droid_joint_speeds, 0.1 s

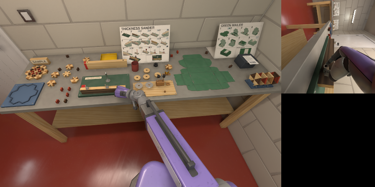R joints -41 74 64 72 -31 -137, 517 530 43, 64 44 -64, -41 89 20, 0, tips 13 36 122, 16 61 122, 7 32 73, -8 29 65, -17 31 57. Torso joints 649. Base. Camera 26 197 781, 57 20 -80, 33 -94 0

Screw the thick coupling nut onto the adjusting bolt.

[-0.34, 0.28, 0.039, -2.79, -0.16, 1.87, 1.00, 0.010, 0.033, -0.030, 0.009, -0.037, -0.023, 0.000, 0.010, 0.004, 0.000, 0.000, 0.000, 0.000, 0.000, 0.000, 0.000, 0.000, 0.000, 0.00]
